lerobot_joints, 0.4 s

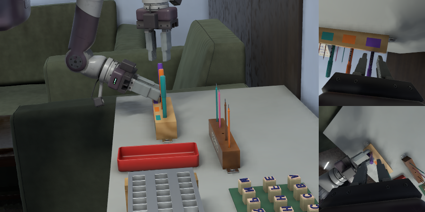R joints -28 47 27 75 0 31 157, 459 23 168, 1 0 -100, 77 -63 0, 30. L joints -23 66 58 72 0 -81 0, 447 29 69, 84 -34 -43, 38 92 0, 30. Torso joints 825. Base. Camera 165 -1286 466, 20 93 -31, 97 -23 -6
{"right_j1.pos": -28.0, "right_j2.pos": 47.2, "right_j3.pos": 26.8, "right_j4.pos": 74.9, "right_j5.pos": -0.1, "right_j6.pos": 30.5, "right_j7.pos": 157.4, "right_grip.pos": 31, "left_j1.pos": -22.6, "left_j2.pos": 66.2, "left_j3.pos": 57.7, "left_j4.pos": 72.3, "left_j5.pos": 0.2, "left_j6.pos": -81.0, "left_j7.pos": 0.2, "left_grip.pos": 31, "t1.pos": 824.9, "forward.pos": 0.0, "left.pos": 0.0, "turn_left.pos": 0.0}

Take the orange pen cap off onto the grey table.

{"right_j1.pos": -26.1, "right_j2.pos": 44.4, "right_j3.pos": 27.7, "right_j4.pos": 77.8, "right_j5.pos": -0.2, "right_j6.pos": 30.2, "right_j7.pos": 138.4, "right_grip.pos": 31, "left_j1.pos": -26.3, "left_j2.pos": 65.1, "left_j3.pos": 61.1, "left_j4.pos": 74.8, "left_j5.pos": 0.1, "left_j6.pos": -85.8, "left_j7.pos": 0.1, "left_grip.pos": 31, "t1.pos": 824.9, "forward.pos": 0.0, "left.pos": 0.0, "turn_left.pos": 0.0}
